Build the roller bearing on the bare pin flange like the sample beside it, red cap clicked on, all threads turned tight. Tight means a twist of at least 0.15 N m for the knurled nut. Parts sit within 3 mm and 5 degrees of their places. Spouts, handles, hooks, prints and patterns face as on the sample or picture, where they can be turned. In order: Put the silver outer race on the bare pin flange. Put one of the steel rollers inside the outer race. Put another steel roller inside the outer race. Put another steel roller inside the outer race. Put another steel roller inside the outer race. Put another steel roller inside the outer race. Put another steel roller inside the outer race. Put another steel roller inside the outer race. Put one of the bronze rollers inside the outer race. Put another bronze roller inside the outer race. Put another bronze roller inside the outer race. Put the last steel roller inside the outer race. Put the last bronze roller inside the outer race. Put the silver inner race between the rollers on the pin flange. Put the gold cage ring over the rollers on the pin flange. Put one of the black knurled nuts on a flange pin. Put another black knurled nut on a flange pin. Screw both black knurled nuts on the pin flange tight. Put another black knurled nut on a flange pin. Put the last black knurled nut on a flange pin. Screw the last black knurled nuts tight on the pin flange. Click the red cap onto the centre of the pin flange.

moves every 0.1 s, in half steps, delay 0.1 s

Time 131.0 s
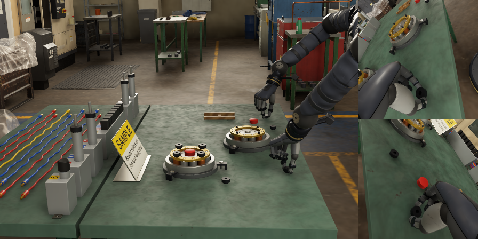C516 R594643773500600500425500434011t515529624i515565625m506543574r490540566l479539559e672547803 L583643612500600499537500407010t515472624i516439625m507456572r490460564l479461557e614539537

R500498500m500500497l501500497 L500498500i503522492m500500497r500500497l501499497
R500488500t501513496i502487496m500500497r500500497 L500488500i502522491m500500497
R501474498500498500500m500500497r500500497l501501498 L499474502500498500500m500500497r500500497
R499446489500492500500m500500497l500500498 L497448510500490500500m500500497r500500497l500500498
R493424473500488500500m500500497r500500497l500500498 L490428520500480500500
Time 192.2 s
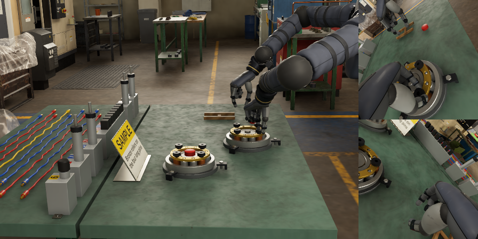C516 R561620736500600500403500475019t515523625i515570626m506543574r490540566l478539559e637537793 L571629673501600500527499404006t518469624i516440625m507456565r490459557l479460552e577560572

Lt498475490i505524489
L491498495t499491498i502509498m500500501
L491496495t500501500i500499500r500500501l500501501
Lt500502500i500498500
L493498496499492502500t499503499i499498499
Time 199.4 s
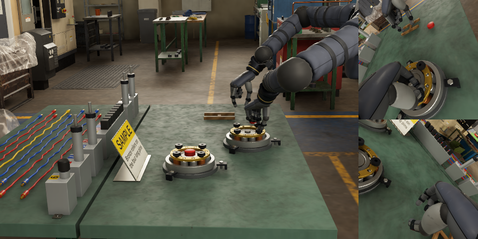C516 R561620736500600500403500475019t515523625i515570626m506543574r490540566l478539559e637537793 L571629674500600500537500407000t524449617i517446623m507455563r490459557l478459551e577561572

L490498485t491527507i498485502m500500507r500501505l501502505
R499500496 Lt490531507i498483502m500501505l500501504
Lt487535507m500500503r500500502
R499500498 Lt485535506i500496501m500500502r500500502l500500502
Lt483535504i500501500m500500502r500500502
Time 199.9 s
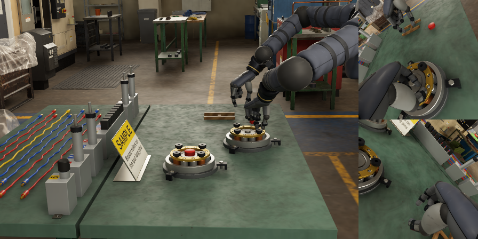C516 R561620736500600500403500475019t515523625i515570626m506543574r490540566l478539559e637537793 L570628673500600499538499407021t516478625i515428625m507456570r490460563l478460557e577560572

L497504497t494508500r500500502
Lt502492500m500500502r500500502l500500502
R503500503 L503498505500488500500t505486500m500500502
L501498502499456502500l501500501
L500500500499430502500m499500502
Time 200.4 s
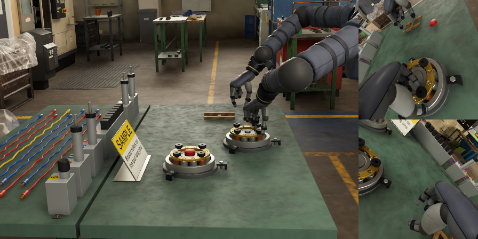C516 R561620736500600500403500475019t515523625i515570626m506543574r490540566l478539559e637537793 L570629672500600499546499411021t513480625i515430625m507457573r490460565l478460559e578564572

R499500498 L501500498502418501500t501498500l501501501
L500498500502430501500t501499500e504546538
L499498502499462502500
hold
hold
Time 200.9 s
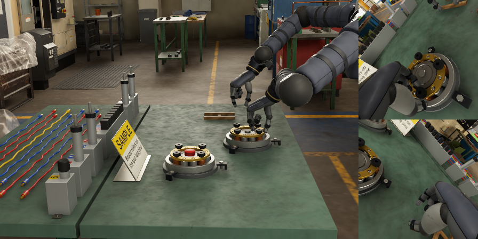C516 R561620736500600500403500475019t515523625i515570626m506543574r490540566l478539559e637537793 L570628673500600500585500447018t515476624i515430625m506457574r490460566l479461560e579573579

L501500498
hold
L500500500500500500500t500497500i500502500
L500502500500494500500t500495500i500504500
L500504500500490500500t500495500i500505500
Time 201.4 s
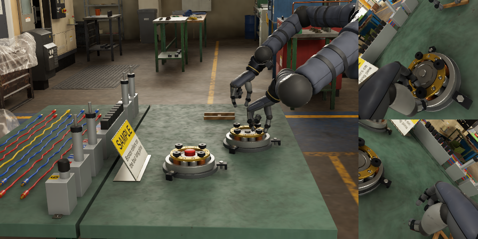C516 R561620735500600500403500475019t515523625i515570626m506543574r490540566l478539559e637537793 L570629672500600500586500449015t515474624i515431625m506457574r490460566l479461560e579574579

L500502500500492500500t500495500i500505500
L500500500t500501500i500505500
Lt500501500i500505500
Lt501488497i501510497m500500499l500500499
Lt503474491i504522491m500500497r500499498l500500497
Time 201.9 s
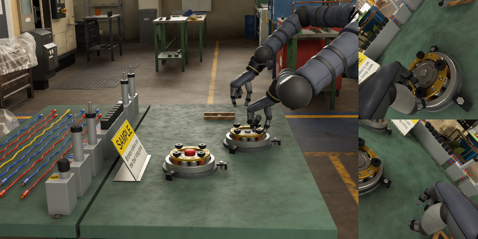C516 R561620735500600500403500475019t515523625i515570626m506543574r490540566l478539559e637537793 L570629672500600500588500452012t515473625i515436626m506457574r490460566l479461560e579575580

L502500499500502500500t504462484i506532484r500500497l501500497
L502500499500518500500t504464485i506530486m500500497r500500497
L500500500500540500500t502474490i503523490m500500497r500500497l501499497
L497500497500552500500t501478492i503521492m500500497r500500497
L497500497500554500500t499476491i505524490m500500497l500500498
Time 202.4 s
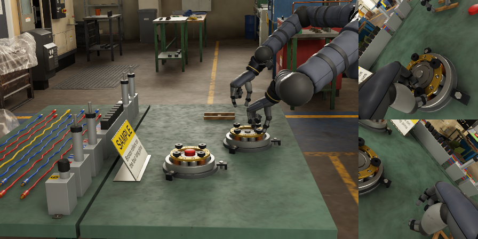C516 R561620736500600500403500475019t515523625i515570626m506543574r490540566l478539559e637537793 L570629673500600500573500431007t520468624i515437625m506456569r490460561l479460555e579570575

L497498497500536500500t497473489i505527488m500500497r500500497l500500498
L497498497500514500500t496470487i503530485m500500497l500500498
Lt499473486i496519489m500500497r500499497l500499498
Lt500477488i501517490m500500497l500499498
Lt501476488
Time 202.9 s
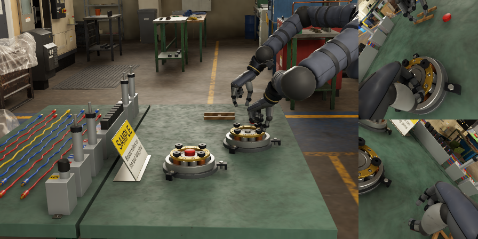C516 R562620736500600500403500475019t515523625i515570626m506543574r490540566l478539559e637537793 L573629673501600500560500420000t518458621i519452620m506456564r490459557l479460552e579568573

Lt497509504i497486506m500500504r500500503l500500503
Lt497511503i497485505m500500507r500501506l500501506
Lt497517503i497476506m500500507
L476496491t498515501i496473505l500500502
Lt499509500i495470504m500500504r500500502l500500502
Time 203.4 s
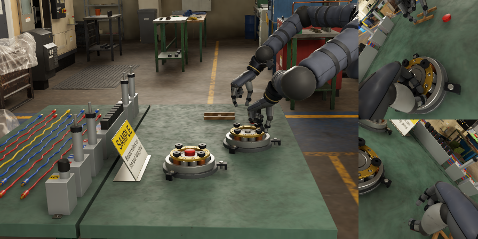C516 R562620736500600500403500475019t515523625i515570626m506543574r490540566l478539559e637537793 L573629673501600500560499420006t515473625i518448622m506457571r490460563l478460557e579567573

Lt500503500i495468504r500500502
L472498496499498504500i494466503
Li493465503r500500502l501500501e494488500
Li493464502
Li499498500
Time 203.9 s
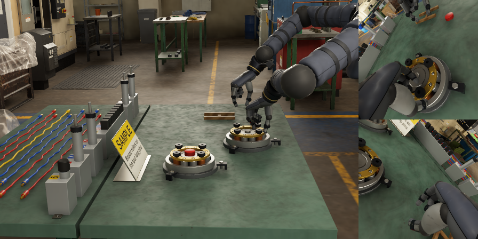C516 R561620735500600500403500475019t515523625i515570626m506543574r490540566l478539559e637537793 L570629672500600499560500420027t515476625i512412625m506457574r490460566l479461559e579566573

Li502515501
Li503519501
Li502513500
hold
hold
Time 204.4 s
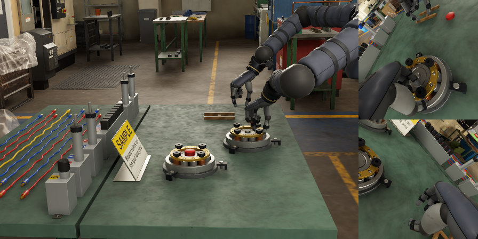C516 R561620735500600500403500475019t515523625i515570626m506543574r490540566l478539559e637537793 L570628672500600499560500420019t515476625i515429626m506457574r490460566l479460559e579566573

hold
L499500498500488500500t500495500i500506500
L499502498502476499500
L501502498502482499500t500495500i500506500
L500502500500494500500t500495500i501506500
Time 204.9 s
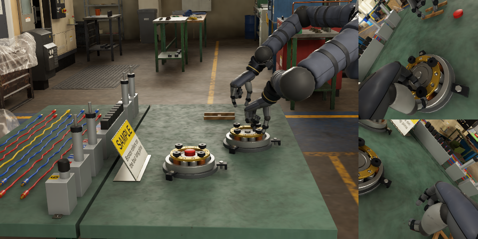C516 R561620735500600500403500475019t515523625i515570626m506543574r490540566l478539559e637537793 L570629672500600501569500428012t515472625i515434626m506457574r490460566l479460559e579568573

Lt500499500i500502500
Lt501487496i502513496m500500499r500499499l500500499
Lt502474490i504524490m500500497r500500497l500500497
L500500500500502500500t504466485i506532484
L500498500500516500500t503467486m500500497r500500497
L500498500500530500500t503467486i506532485m500500497r500500497l501499498
L500500500500536500500m500500497r500500497l501499498
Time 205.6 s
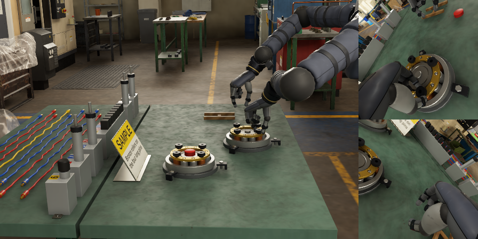C516 R561620735500600500403500475019t515523625i515570626m506543574r490540566l478539559e637537793 L569629672500600500561500420008t518470624i515438625m506456570r490460562l479460556e579566572

L500500500500534500500m500500497r500500497l500499498
L502498501500522500500
Lt498467486i506532485m500500497r500500497l500500498
L502500501
hold
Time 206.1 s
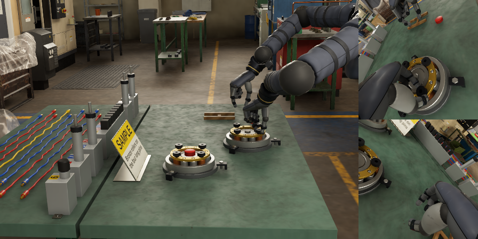C516 R561620735500600500403500475019t515523625i515570626m506543574r490540566l478539559e637537793 L569629672500600500547500412008t520470624i515437625m506456566r491460558l479459553e578563571

L502500501501504498500t497467486m500500497r499499499l500499498
L501500502501516498500
L501500502500530500500
L502500501500534500500t496468486m500499499r500498499
L502500501500532500500e486470504
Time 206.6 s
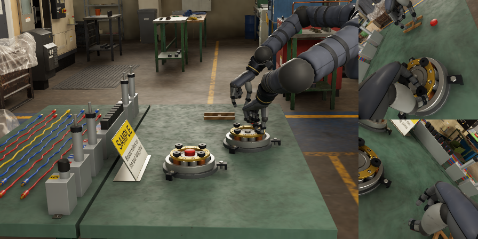C516 R561620735500600500403500475019t515523625i515570626m506543574r490540566l478539559e637537793 L569629672500600500531500405008t520470624i515437625m506456563r490459557l478458551e577559571

L501500502500520500500
hold
hold
R496490484500486500500 L502496501t497475491i505526489
R491482464500470500500 L502494501t498491498i502509498
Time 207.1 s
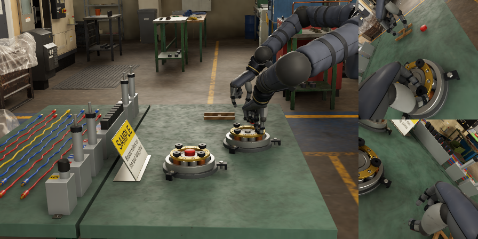C516 R561620735500600500404500473019t515523625i515570626m506543574r490540566l478539559e636536792 L569629672500600500523500403008t520470624i515437625m506455563r490458556l478458551e576557572

R487486442502464501500 L502494501t500501500i500499500
R484492423500462500500 L502490501t500502500i500498500
R484496417500462500500e439478451 L502474501t500503500i500497500
R484498418500464500500e440480448 L500464500t500503500i500497500
R483502420500464500500e443486444 L500476500t497505500i500496500m500501505r500501502l500500503
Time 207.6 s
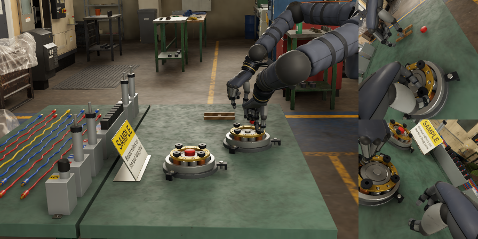C516 R557617716500600501419500442019t515523625i515570626m506543574r490540566l478539559e622530781 L569625672500600500522500403013t521473625i515434626m506455563r490458556l478458551e576554571

R481506420500464500500 L500492500t496503500m500501506r500502506l500501503
R481514420500464500500 Lt496502500m500500507r500500505l501502506
R483520427500464500500 Lt497500500r500501503l500501503
R491526450498464501500 Lm500499504r500500502l500500503
R496526476498466501500 Lm500500502r500500502l500500502
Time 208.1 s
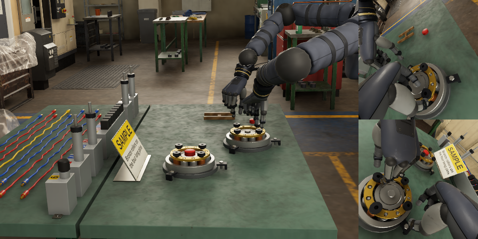C516 R552622694500600500446500416019t515523625i515570626m506543574r490540566l478539559e611538769 L569623672500600500522500402018t516476625i515430626m507456571r490460562l478460556e575554571

R500528494499478502500 Lt499500500m500500502r500500503
R500530500 Lm500500502
R500526500 Lr500500502l500500501
R500518500500500500500
R500510500e497502495 Lm500501501r500500501l500501501
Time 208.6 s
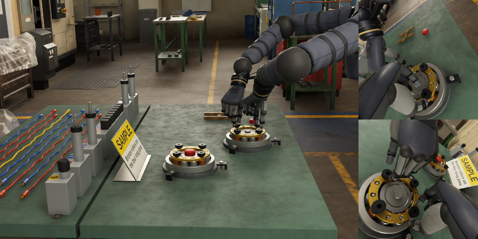C516 R552628693500600500454500411019t515523625i515570626m506543574r490540566l478539559e611547767 L569623672500600500522500403018t515476625i515430626m507456573r490459565l478460559e575554571

hold
hold
hold
R501500498500498500500t500505500i500495500
Rt500506500i500494500
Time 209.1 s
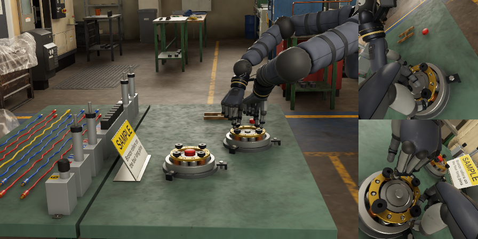C516 R552629693500600500455500411017t515524625i515569626m506543574r490540566l478539559e611547767 L569623672500600500522500403018t515476625i515430626m507457574r490460566l478461559e575554571

R502500499t500506500i500494500
R502500501t500501500i500493500
Rt500502499i500497499
Rt501515496i502485496m500500499r500500499l501500499
Rt503527490i505474489m500500497r500500497l501500497
R502500501500502500500t504535485i506467484
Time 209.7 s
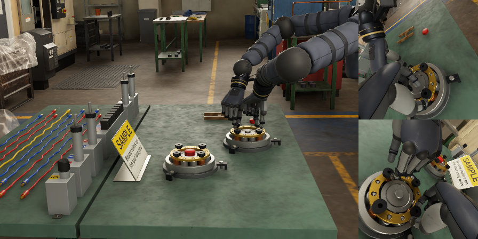C516 R552629693500600500455500411009t514529624i517563626m506543572r490540564l479539557e611547767 L569623672500600500522500403018t515476625i515430626m507457574r490460566l478461559e575554571

R502500501500518500500t504531488i505470487m500500497r500500497
R500500500502536501500t505531488i503470486m500500497r500500497l501500498
R500500500502542501500t508532486i504469485m500500497l501501498e484450483
R499500502501540498500t511534486i505468485m500500497r500500497l500500498e497486497
R502500501499540498500m500500497r500500497l500500498
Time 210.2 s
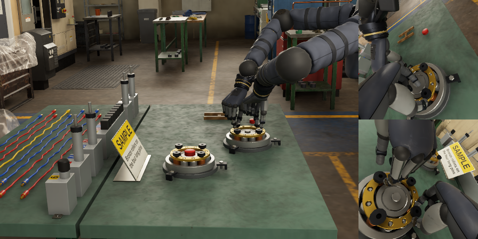C516 R552629693500600501432500427008t510530624i516562625m506543568r490540561l479540555e609539765 L569623672500600500522500403018t515476625i515430626m507457574r490460566l478461559e575554571

R502500499500544500500m500500497l500500498
R502498499499534502500
R502498501499516502500t513534486i506470486m500500497r499501498l500501498
hold
hold
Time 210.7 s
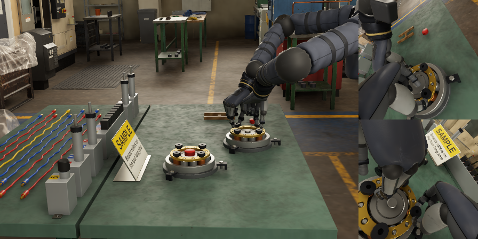C516 R552629693499600500417499444008t511530624i516562625m506544564r490540557l479540552e611545768 L569623672500600500522500403018t515476625i515430626m507457574r490460566l478461559e575554571

Rt513534485m500501499r500502499l500501499
hold
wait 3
R502496501500502500500t509524491i504478491
R502492501t503507498i501493498
R500492500t499499500i499501500
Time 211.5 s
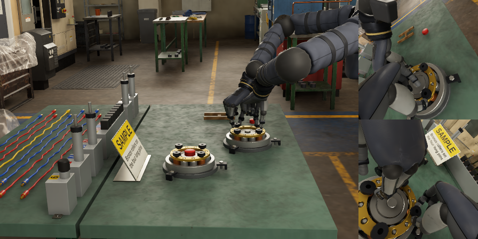C516 R552629693500600500417500444009t512530624i517563625m506544563r490542556l478541551e611545768 L569623672500600500522500403018t515476625i515430626m507457574r490460566l478461559e575554571

R501488498t500497500i499502500
R502474501t500497500i499503500
R505462505t501496500i500504500m500500501
R512468530t501488500i499512500m500499505r500498503l501498502
R525480559501502498500t502485500i499515500m500498507r500498506l500498505e533472545
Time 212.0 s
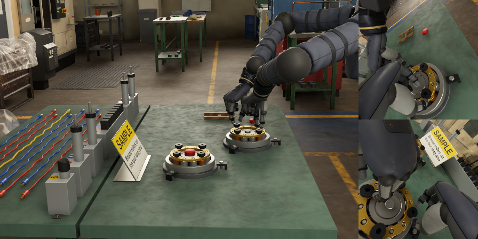C516 R553623694499600500417499444016t512526624i516568626m506544563r490542556l478541551e613540771 L569623672500600500522500403018t515476625i515430626m507457574r490460566l478461559e575554571

R536490585t502488500m500499507r500499505l500499504e548474557
R543496597t502494500m500500506r500500503l500499503e564478568
R544500602500502500500m500501504r500500502l501500504e569482565
R542500599r500500502e571478558 Le500500500
R541498599m500500502r500500502e571476549
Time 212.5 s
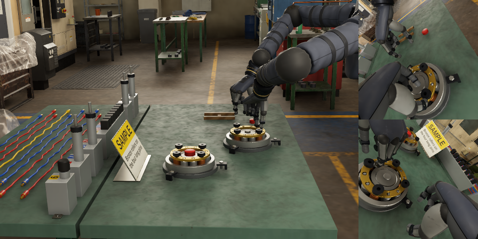C516 R563621719499600500416500446035t515512624i515581626m506543573r490540563l479539557e630534788 L569623672500600500522500402018t515476625i515430626m507457574r490460566l478461559e575554571

R542502599501502498500m500500501r500500502l500500502e576484547
R542506599r500500502e588506548
R541516597500502500500r500500502e590524542
R538538592e577530530
R532556578
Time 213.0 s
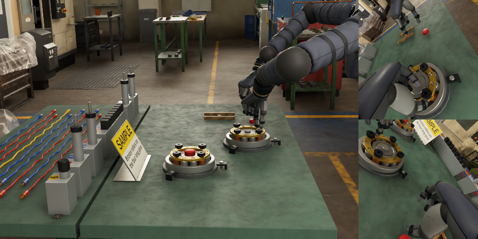C516 R574624746499600500415500448035t515512624i515581626m506543574r490540566l479539560e653537800 L570623672500600500522500403018t515476625i515430626m507457574r490460566l478461559e575554571

R521564550
R508562523500502500500
R502540507
hold
hold
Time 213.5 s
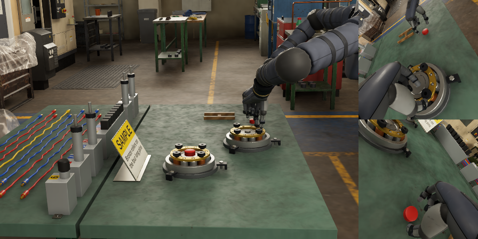C516 R578637756500600500414499448035t515512624i515581626m506543574r490540566l479539560e654542800 L569623672500600500522500403018t515476625i515430626m507457574r490460566l478461559e575554571

R502498501
R500500500t500504500i500496500 L499496498500498500500
R500510500t500505500i500495500 L492480483500490500500
R500520500t500505500i500495500 L485464465500480500500
R502522499t500504500i500494500 L472468436500476500500
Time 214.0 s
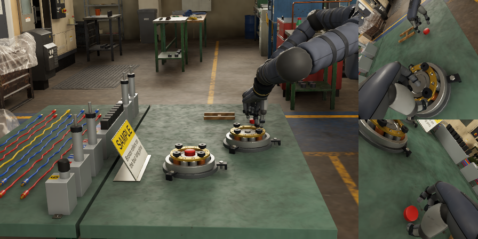C516 R578639756500600500414499448030t515515624i515578626m506543574r490540566l479539560e654543800 L568620670500600500528500404018t515476625i515430626m507457574r490460566l478461559e578552567

R502518499t500504500i500494500 L462480412500476500500
R500510500i500494500 L457490403500476500500e559468430
R498504499t500504500i500494500e501506498 L456500400500476500500e559468438
Rt500504500i500494500 L456506400500476500500
Rt500504500i500494500 L458510407500476500500
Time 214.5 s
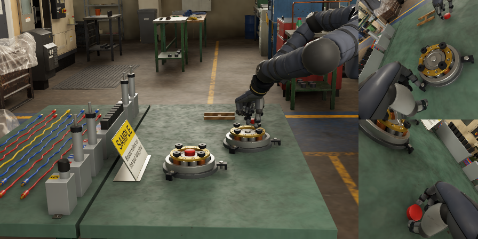C516 R578642756500600500414500448021t515521624i515570626m506543574r490540566l479539560e653545799 L557616645500600500549500413018t515476625i515430626m507457574r490460566l478461559e594544549

Rt500505499i501493498 L468516429500476500500
Rt501520495i503480493m500500498r500500498l500500498 L480520455500476500500
R500500500t503533489i506468487m500500497r500500497l501500497 L491514479498486499500
Rt504538485i506466484m500500497
Rt504538485i507465484m500500497r500500497l501501497 L499500502
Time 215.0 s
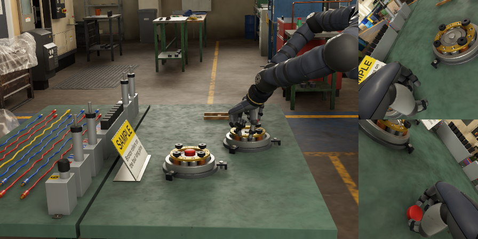C516 R578642756500600500414500448017t515523624i515566625m507544572r490540563l479539557e653545799 L551620631500600500564500423018t515476625i515430626m507457574r490460566l478461559e600543545

Rm500500497r500500497
R500488500t504537486m500500497l500500498 L500500500
R501474498500498500500m500500497r500500497l500500498
R499448496502490501500e519482507
R499428489502480499500m500500497r500501497l500501498e523480508
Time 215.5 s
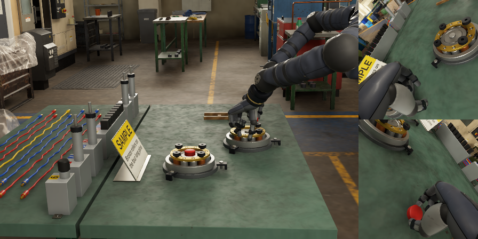C516 R578638756500600500415500447017t515523624i515567625m507544568r490540560l479540554e655543800 L551620631500600500564500423018t515476625i515430626m507457574r490460566l478461559e600543545

R492420462501476498500e503476503
R486430434498474499500m500500497l500501498e476474495
R477452412498474499500r499501498l500501498
R475474399501476498500
R474488395500476500500m500501499l500501499
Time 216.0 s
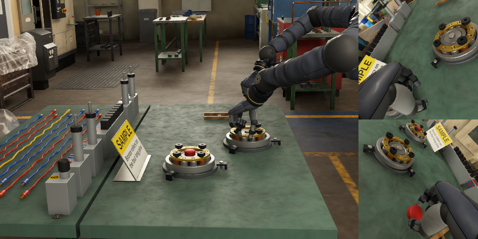C516 R574621740500600500430500429017t515523624i515567625m507544564r490541557l478541552e647538798 L551620631500600500564500423018t515476625i515430626m507457574r490460566l478461559e600544545

R474498395500476500500r500502499
R474502395500476500500e416504451
R476500393500476500500e420506446
R474500393498476501500e425512441
R474502395498476501500e429516436
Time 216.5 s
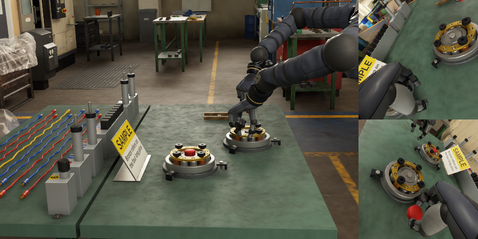C516 R567620710500600501448501415017t515523624i515567625m507545563r490543556l478542551e625540784 L551620631500600500564500423018t515476625i515430626m507457574r490460566l478461559e599543545

R476506395500476500500e432516431
R476514400500476500500
R481524420499476502500
R487530444499478502500
R493520473500486500500
